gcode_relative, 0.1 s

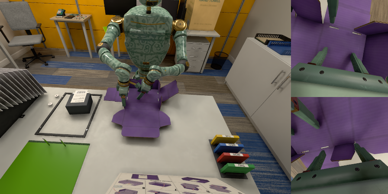R 637 -109 807, 1 -2 -100, 100 3 1, 90. L 547 -28 778, 2 -47 -88, -100 -4 0, 72. Base. Camera 1255 37 1409, -73 -2 -68, -6 100 4

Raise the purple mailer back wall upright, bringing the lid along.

T1 G91 G1 X-5.6 Y-0.6 Z6.6 A0.0 B0.3 C0.0 S88.2
T2 G91 G1 X0.0 Y0.0 Z0.0 A0.0 B0.0 C0.0 S71.7
